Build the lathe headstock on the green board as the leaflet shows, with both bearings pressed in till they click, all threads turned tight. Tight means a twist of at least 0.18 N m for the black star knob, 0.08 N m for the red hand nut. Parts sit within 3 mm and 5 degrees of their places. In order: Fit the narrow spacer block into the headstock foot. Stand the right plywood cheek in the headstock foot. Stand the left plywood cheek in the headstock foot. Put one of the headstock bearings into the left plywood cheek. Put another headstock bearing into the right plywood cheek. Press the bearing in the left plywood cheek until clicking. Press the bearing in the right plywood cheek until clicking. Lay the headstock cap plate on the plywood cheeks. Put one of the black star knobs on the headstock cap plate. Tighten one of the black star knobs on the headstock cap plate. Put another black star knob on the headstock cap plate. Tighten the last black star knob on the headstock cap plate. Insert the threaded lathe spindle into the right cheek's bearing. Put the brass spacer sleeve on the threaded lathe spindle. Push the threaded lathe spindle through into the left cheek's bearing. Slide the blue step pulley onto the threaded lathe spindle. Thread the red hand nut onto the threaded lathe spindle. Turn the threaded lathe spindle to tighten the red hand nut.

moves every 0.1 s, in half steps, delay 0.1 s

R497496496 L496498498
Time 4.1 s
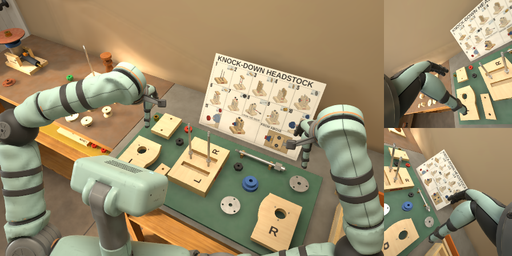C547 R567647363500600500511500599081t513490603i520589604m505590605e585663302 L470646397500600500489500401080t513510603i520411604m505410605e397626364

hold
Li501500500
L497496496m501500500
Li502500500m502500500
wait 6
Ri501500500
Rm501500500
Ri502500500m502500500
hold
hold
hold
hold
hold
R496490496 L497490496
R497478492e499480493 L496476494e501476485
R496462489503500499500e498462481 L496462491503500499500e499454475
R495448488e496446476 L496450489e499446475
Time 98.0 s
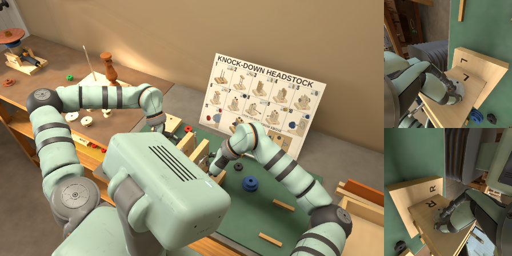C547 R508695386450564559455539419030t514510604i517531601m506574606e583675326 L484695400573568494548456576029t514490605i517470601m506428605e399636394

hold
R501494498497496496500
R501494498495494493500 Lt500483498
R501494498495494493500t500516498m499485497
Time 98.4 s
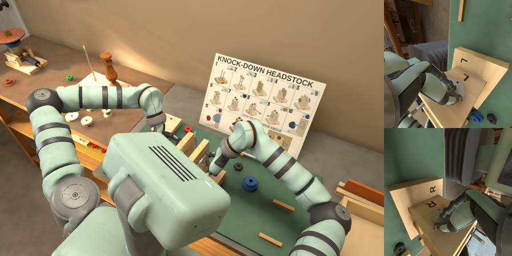C547 R508695386451567556459539418030t514510605i517531601m506574606e582674327 L484695400573568494548456576029t514490605i517470601m506428605e399636394

R501494498494494495500
R501494498496496496500
R501496498497498496500
R499498497499498497500
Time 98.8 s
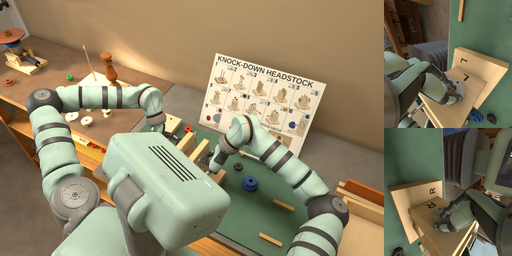C547 R508695386452571552463537415030t515510605i517531601m505574606e580670330 L484695400573568494548456576028t515490605i517470601m506428605e399636394

hold
Rt497515498
hold
Lt506506499m500496500
Lt506513499m501491500
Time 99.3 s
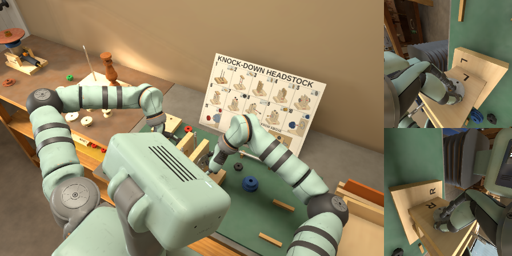C547 R508695386452572551464537414030t515510605i517531601m505574606e580669330 L484695400573568494548456576028t515490605i517470601m506428605e399636394

Lt505513499
L504498497t504511499m501491500
Lt503510499m500491500
Lt503509499m499491500
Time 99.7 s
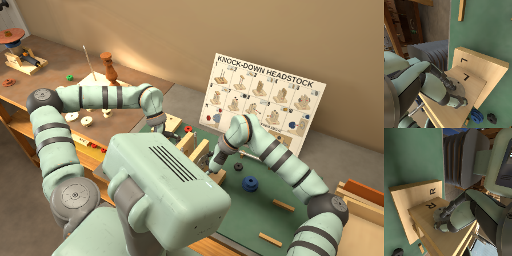C547 R508695386452571551464537414030t515510605i517531601m505574606e580669330 L484695400573568493548456576044t521502604i517470601m508421605e399636394

Lt503509498m498491499
R502496496 Lt505510497m497491499
Rt496514498m501484497 Lt506511495m497491498
Lt505510495m497491498
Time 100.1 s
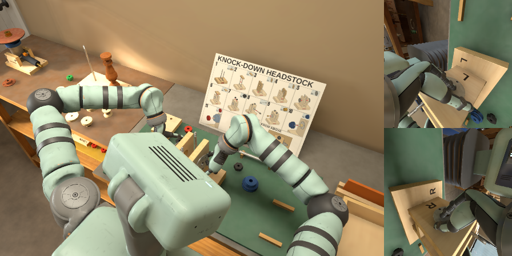C547 R508695386452572551464537414030t515510605i517531601m505574606e580669330 L484695400573568493548456576060t525513602i517470601m507411604e399636394

Lt503509495m499491498
Lm500491497
Lm502491497
R499498497t506493500m500505500 Lm504492497
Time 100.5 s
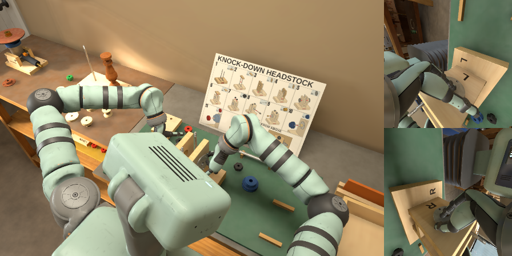C547 R509695386452572551464537414030t514510605i517531601m506574606e580669330 L484695400573568493548456576073t530522598i517470601m506402602e399636394

Rt506489500m501509500 Lm503492496
Rt505487500 Lm501492496
Rt505488499m501509499 Lm500493496
Rt505489498m500509499
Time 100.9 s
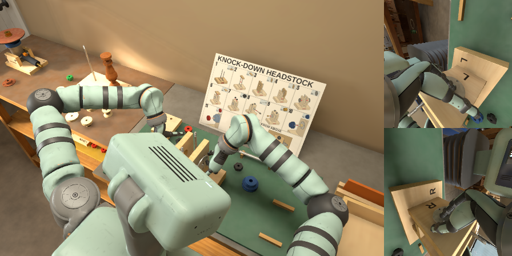C547 R508695386452572551464537414039t518503605i517531601m506579606e580669330 L485695400573568493548456576079t530523597i517470601m509392598e399636394

Rt505489497m500509498 Lm500496498
Rt505490497m500509498 L500496496
Rt504491497m500509498
Rt504491496m500509497 Lm500498500
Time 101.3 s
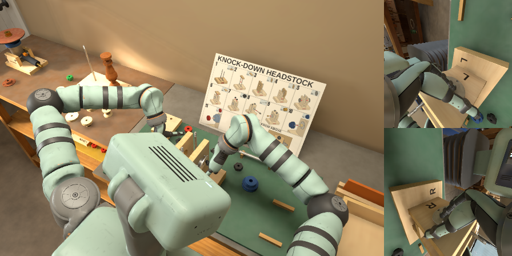C547 R508695386452572551464537414061t524488602i517531601m507591604e580669330 L484695400573568494548456576080t530524597i517470601m509385595e399636394

Rt505491496m500509497 Lm500498500
Rt503493496m500509497 Lm500498499
Rt502495497m501509496 Lm500497498
Rm501508496 Lm500497498
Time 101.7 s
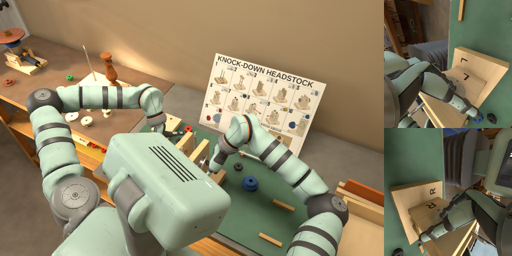C547 R508695386452572551464537414072t529481599i517531601m507601602e580669330 L484695400573568494548456576080t530524597i517470601m509383594e399636394

Rm500507497
R498496495 L502498496m500498499
R496494491m500504499 L504498496m500498499
R496492491m500503498 L506496492m500498499
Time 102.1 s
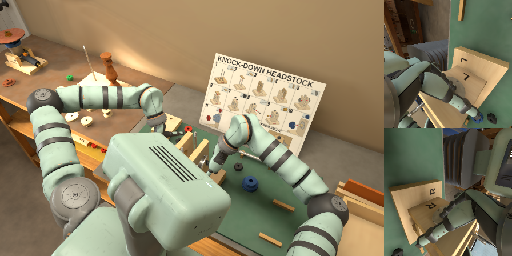C547 R508695386452572551464537414081t530476596i517531601m507611598e580669330 L484695400573568494548456576080t530524597i517470601m510380592e399636394

R494492495m500504498 L509496491m500498499
R492494498 L509496491m500497498
R491496500 L509496491
R492498503m500502499 L509498491m499498499
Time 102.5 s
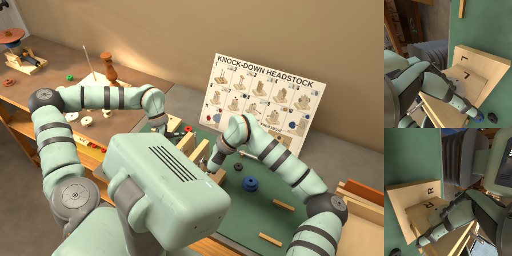C547 R507694385452572551464537414081t530476596i517531601m507616595e579669331 L486695399573568494548456576080t530524596i517470601m510376590e400636395

R492498503m500502499 L513498488
R489498504m500502499 L515498488m499500500
R487500504t500499500m500502499 L515498488m500499499e515494505
R486500506m500502499 Le517494506
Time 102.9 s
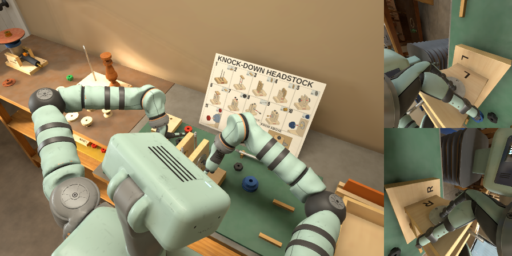C547 R506693386453572551464537414081t530476596i518533602m507618594e579668331 L486695398573568494547456576080t530524596i517470601m509374589e400636395

R485502508m500502499 Lm500500499
Rm500502499 Lm500500499
R484504505i499499500m500502499 Lm500500499
Rm500502498 Lm500501500
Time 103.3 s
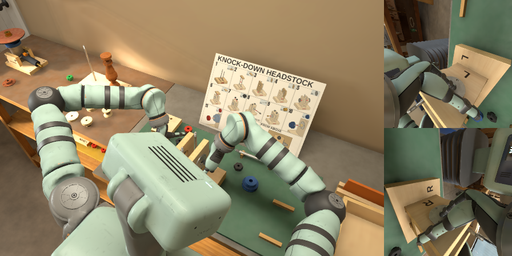C547 R506693386453572551464537414081t530478598i519533602m508621593e578668331 L487695398573568495547455576080t530524596i517469601m509374589e401635395

Rm500503498 Lm500501501
Ri499498499
L515500488
R487502507i500499500 L516500486
R485502508 L519500485
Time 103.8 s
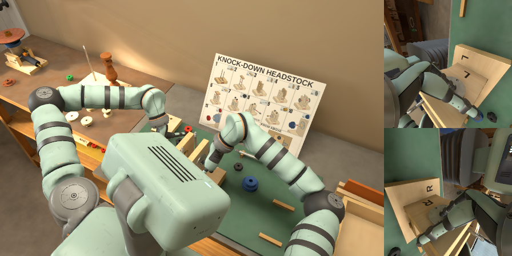C547 R505693386453572551464537414081t530477597i519534603m508625590e578668332 L486695398573568495547455576080t530524596i517469601m509375589e401635395

R484502510 L520500483
R483504512 L522500482
R481506511
Ri499498499
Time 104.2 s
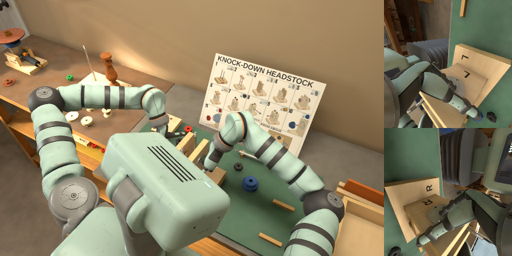C547 R505693387453572551464536414081t530477597i520537604m508625590e578667332 L487695398573568495546455576080t530525596i517469601m509375589e401634395

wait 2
R485506508 L519502485
R488506505 L513502487
R495506502i499499500 L509502491
R502506496i499499500e498514499 L503500495
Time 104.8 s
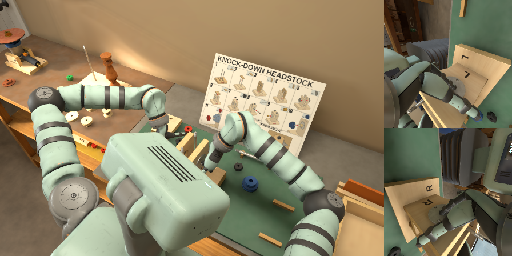C547 R505693386453572551464537414081t530476597i520536603m508625590e578667332 L486695398573568495547455576080t530525596i517469601m509375589e401635395

R508504493 L496500500
R514500489 L488498505
R528498480 L474496516
R537498471t499499499m498501499 L462498521m499500500
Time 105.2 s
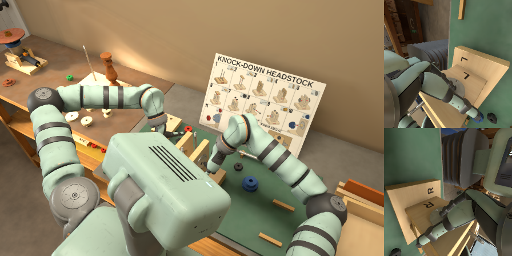C547 R508694385452572551464537414081t530476597i519536603m508625590e579669330 L484695400573568494548456576080t530525596i517470601m509375589e400635394

R534496472m497501498 L465498520t499500500m497500500
R529498479 L474498516m496500500
R518498487m498500499 L485498508
Lm498499500
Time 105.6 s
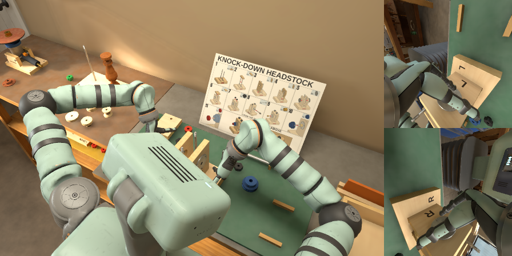C547 R515694380452571551464537414081t529475596i519536603m505625589e586670325 L477695404574567493548455576080t529525596i517470601m506375589e396635392

Rt502500500m499500500
Lm499500500
R502496496500502500500t486514508i503509503m501481513 L501498498502502501500t490486507i505489505m500520513
R511492496495512502500t482522509i502529503m501456517 L500502513508514506500t484482509i507463508m501541517
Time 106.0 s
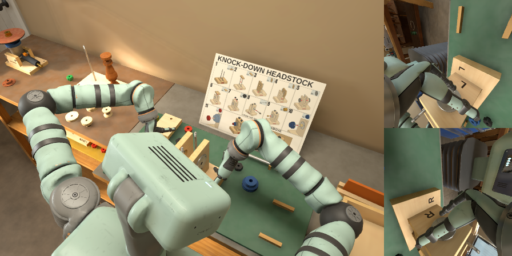C547 R515694380452571551464537414081t530475596i519536603m504625589e586670324 L477695405573568493548456576080t529525596i517470601m504374589e395635392

R523488498487526504500t485524507i500531502m501456514 L499506533513526513500t486488506i504445504m501532513
R538490501479544505500 L498512553519538521500t492495502i501456501
R547494504474556507500t498513500m500488500 L497518568525548526500i499471496
R549500509474558507500t499511500m500490500 L497518572529554528500i497487497m500501500
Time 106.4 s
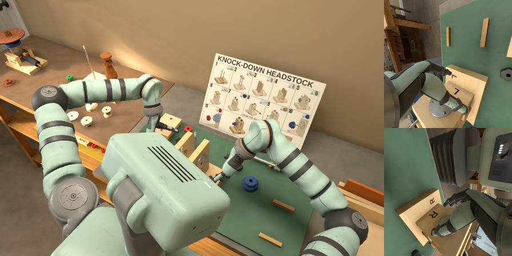C547 R521692381463577553442526423060t513500605i520566606m505580606e588671322 L476698414562577485569455557080t514510603i523419607m505410605e403635396

R545508514474558507500t500506500i500500499 L495518572529554528500
R541516516474560507500t500503500i500497499m500498499e504530484 L494520571529554528500
R538520519471560508500i500500499m500499500 L494520571529554528500
R533524523471560508500i500501500m500498500 L495518572529554528500
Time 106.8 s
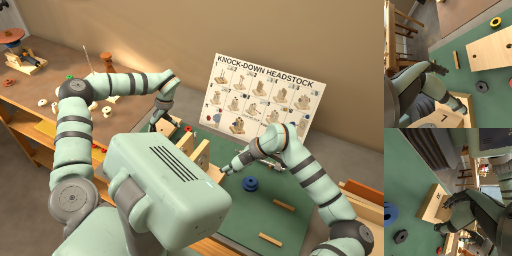C547 R532696384482586548412508453049t513508605i520566605m505573605e591676317 L474704430538591481592465514080t513510603i520412605m505410605e420633401

R529526526472562506500t500506500i500498500m500495500 L496520570529554528500
R523528530472562506500t500502500i500501501m500498500 L494520569531554527500
R518528531472562506500t500502500i500499500m500499500 L494520566529552526500
R512528535471562508500i500502500m500498500 L495516555524544523500
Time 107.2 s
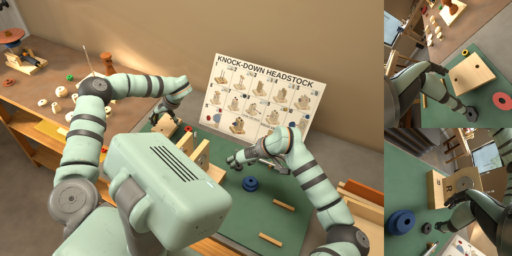C547 R538702391497595532400497498044t513511605i520566605m505570605e590681315 L472709446512599490594486470080t513510603i520413605m505410605e433632402

R508530538471564508500 L495512540519532516500
R501530538472564506500 L496506521512518508500
R495528540474560507500
R495520533479550505500
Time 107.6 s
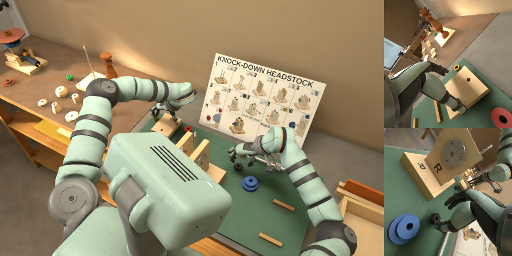C547 R540710399501599510411497546044t513511605i520568605m505568605e586684319 L471711454500600500587500451080t513510603i520413605m505410605e437634402

R495514522485536504500 L499498497500500500500
R496506512492520503500
hold
hold
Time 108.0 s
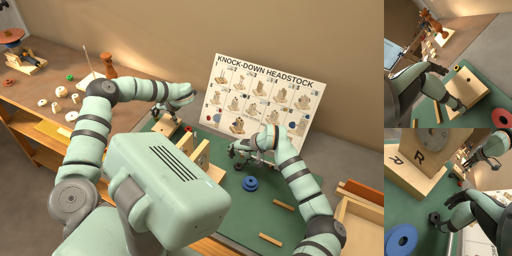C547 R539713403499600499424500565044t513511605i520568605m505568605e581685323 L470712454500600500587500451080t513510603i520413605m505410605e437634402

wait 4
L497498496
hold
hold
hold
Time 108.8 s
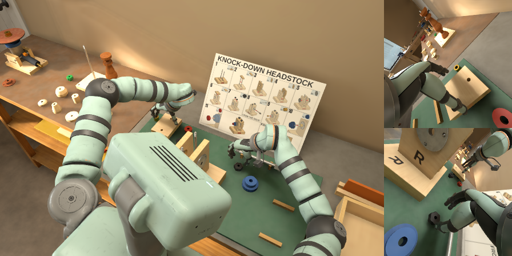C547 R539713403500600500424500565044t513511605i520568605m505568605e581685323 L470712454500600500587500451080t513510603i520413605m505410605e437634402

R500504496 L499506497
R500514496501502498500 L500516496
R500524496501504498500e491522496 L500522496
R500532496500506500500 L500524496
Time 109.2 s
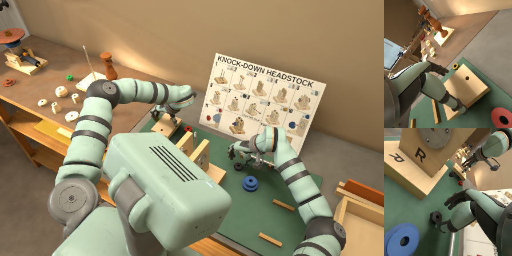C547 R539715403500600500425500566044t513511605i520568605m505568605e581686322 L470715454500600500587500451080t513510603i520413605m505410605e437636402

R502528496 L500520496
R500522496500502500500 L500510496
R499514497 L499502497
R499508497
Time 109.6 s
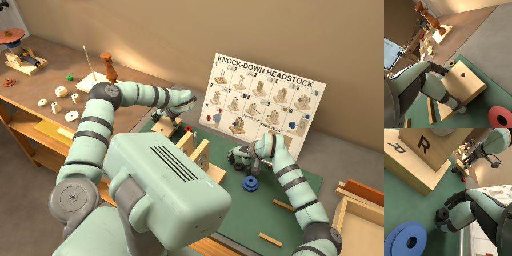C547 R539721403500600500426500568044t513511605i520568605m505568605e580690320 L470719454500600500587500451080t513510603i520413605m505410605e438638403

hold
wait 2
Rt500505500i500495500m501495500 Lt499496501i500505500m500506500
Li500505500
Ri500495500m500495500 Lt500495501i500503500m500506500
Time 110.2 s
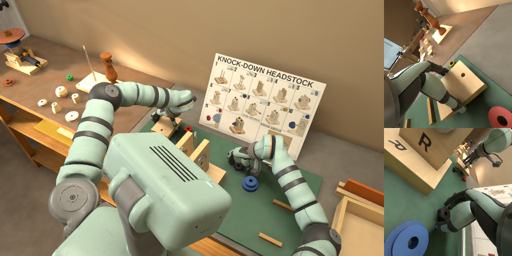C547 R539723403500600500426500568043t513512605i520567605m505567605e579691320 L470719454500600500587500451080t513510604i520414605m505411605e438639403

Rt500504500i500495500m500495500 Lt500497501i500497499m500506500
Rt500504500i500495500m500495500 Lm500505500
Rt500504500i500495500m500495500 Lt500495501m500501500
Rt500504500i500495500m500495500 Lt500487503i500502501m500503501
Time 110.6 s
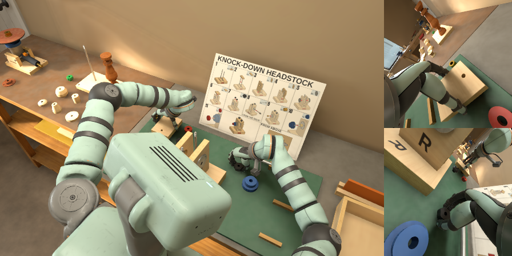C547 R539723403500600500426500568031t513517605i520560605m505560605e579691320 L470719454500600500587500451080t513510603i520415606m505418605e438639403

Rt500503499i500499499m500498499 Lt500479503i500506501m500508500
Rt500512497i499496499m500496498 Lt500475503i500510502m500512500
Rt501519495i499493498m499493497 Lm500513499
Rt502521494i499491498m499491497 Li500510502m500514500
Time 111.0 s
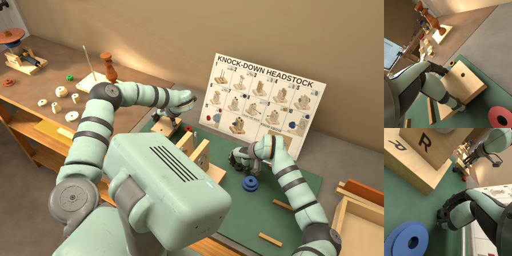C547 R539723403500600500426500568028t513518604i520558605m506559605e579691320 L470719454500600500587500451077t513506604i520416606m505416605e438639403

Rt502517496i499492498
Rt501513497i499493499m500492498
hold
hold
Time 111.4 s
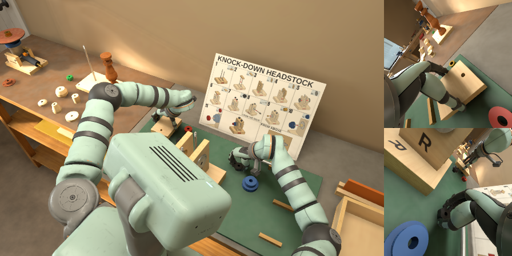C547 R539723403500600500426500568026t513520604i520558605m505559605e579691320 L470719454500600500587500451077t513506604i520416606m505417605e438638403

R501490498 L502490496
R501482498 L502478496
R499468497 L499458497
R500454496 L501442494
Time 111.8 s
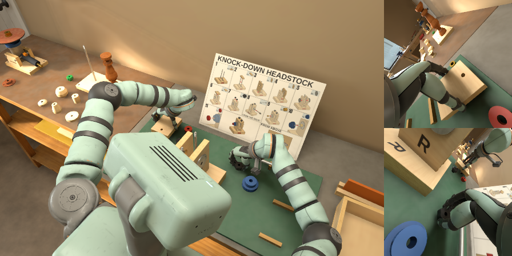C547 R539722403500600500426500568026t513520604i520558605m505559605e580690321 L470718454500600500587500451077t513506604i520416606m505417605e438637403

R500454496 L508430479
R500466496 L518424464500502500500
R500480496 L524422452
L525420445
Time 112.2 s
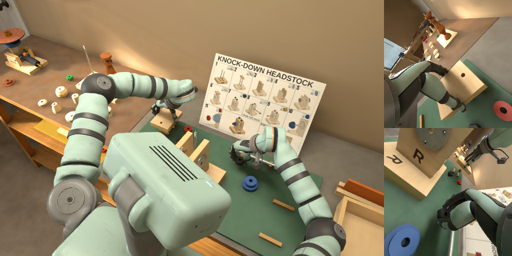C547 R539713403500600500426500568026t513520604i520558605m505559605e581686322 L472704450500600500587500450077t513506604i520416606m505417605e436628400

L521420441499502502500
L518420437
L513420435500502500500
L510422431
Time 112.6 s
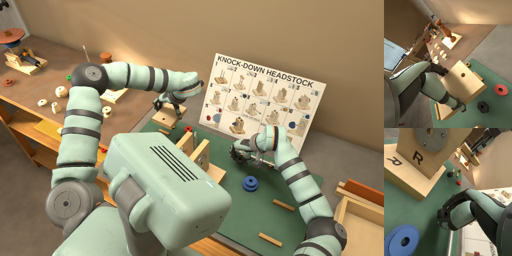C547 R539712403500600500426500568026t513520604i520558605m505559605e581686322 L477687438500600500586500449077t512506604i520416606m505417605e435616395

L509426428
L507430428497502501500
L507436423497504501500t501478502i499510502
L512444419
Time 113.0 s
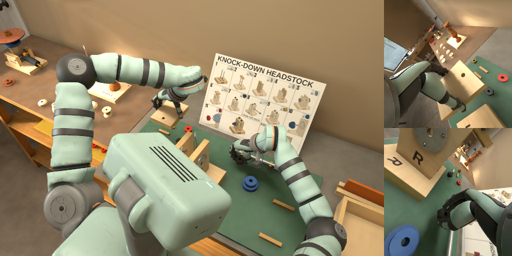C547 R539712403500600500426500568026t513520604i520558605m505559605e581686322 L479671423501600500585500448077t512506604i520416606m505417605e432605388

L523456415499502502500
L532470415499502502500
L545488420500502500500
L556502429498504499500
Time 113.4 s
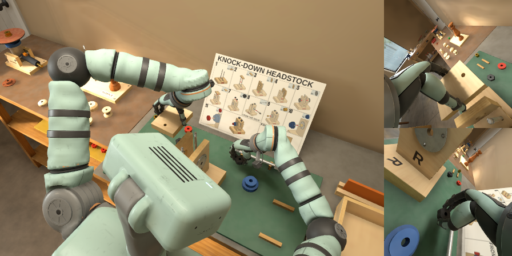C547 R539712403500600500426500568026t513520604i520558605m505559605e581686322 L484662405500600501584500446077t513507604i520416606m505417605e434597382

L552510446
L542512461
R498496499 L522506478
L504500491
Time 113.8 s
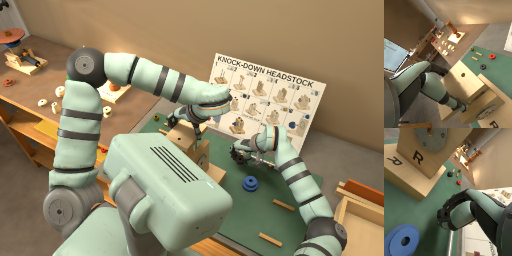C547 R539712403500600500426500568026t513520604i520558605m505559605e581686322 L495664393500600500583500445077t513507604i520416606m505417605e445597381

hold
hold
hold
hold
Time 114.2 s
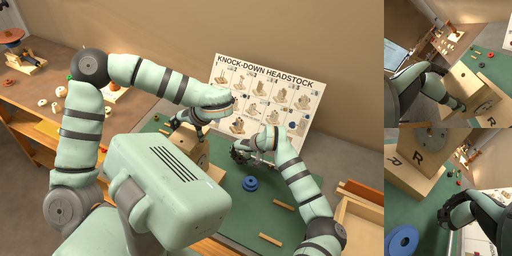C547 R539712403500600500426500568026t513520604i520558605m505559605e581686322 L496664392500600500583500445077t513507604i520416606m505417605e445598381

L500502500
L499510502
L500512500
L498510499
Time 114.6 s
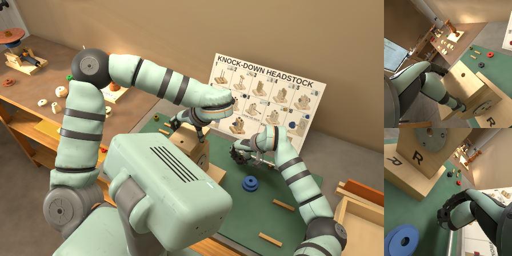C547 R539712403500600500426500568026t513520604i520558605m505559605e581686322 L496666393500600500583500445077t513507604i520416606m505417605e446599382

L499508497
L499506497
L499502497t500479502
hold
